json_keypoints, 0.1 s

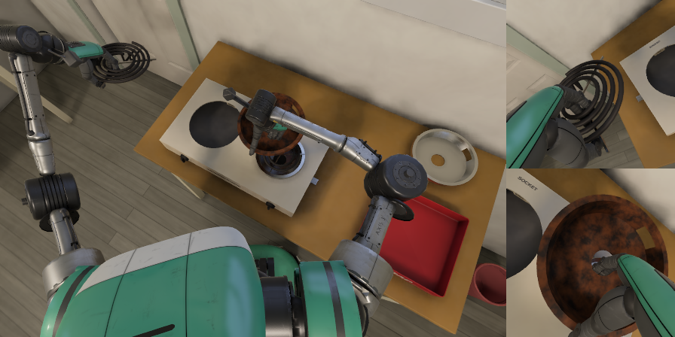R 485 -105 155, -33 25 -91, 73 -54 -42, 82, tips 14 -5 125, 23 94 125, 7 88 125, -11 43 55, -22 42 51. L 626 314 313, -10 6 -99, -89 44 12, 27, tips 14 -28 122, 24 -75 124, 6 -65 123, -10 -43 56, -22 -42 51. Base. Camera 129 -112 888, 35 4 -94, -3 -100 -6
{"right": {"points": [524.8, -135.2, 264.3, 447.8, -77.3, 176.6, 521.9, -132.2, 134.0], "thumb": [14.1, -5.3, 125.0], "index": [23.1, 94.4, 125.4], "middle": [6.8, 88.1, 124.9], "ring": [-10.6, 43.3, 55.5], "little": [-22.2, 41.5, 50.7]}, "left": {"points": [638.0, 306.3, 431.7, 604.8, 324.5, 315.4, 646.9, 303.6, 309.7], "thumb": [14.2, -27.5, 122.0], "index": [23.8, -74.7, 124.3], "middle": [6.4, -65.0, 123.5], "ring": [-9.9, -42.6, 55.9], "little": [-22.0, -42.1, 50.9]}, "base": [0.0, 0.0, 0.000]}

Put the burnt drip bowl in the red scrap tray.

{"right": {"points": [495.9, -193.9, 263.7, 434.6, -128.2, 173.1, 487.9, -185.8, 136.7], "thumb": [14.5, 15.1, 128.0], "index": [23.7, 83.4, 126.5], "middle": [5.7, 81.5, 124.1], "ring": [-10.8, 43.6, 55.2], "little": [-21.4, 40.7, 51.4]}, "left": {"points": [636.7, 306.1, 433.2, 611.1, 320.8, 315.8, 639.6, 306.6, 312.2], "thumb": [17.5, -50.8, 115.0], "index": [21.6, -54.7, 119.9], "middle": [5.8, -57.5, 120.8], "ring": [-10.1, -42.7, 55.7], "little": [-21.6, -42.2, 51.0]}, "base": [-0.1, 0.0, 0.000]}
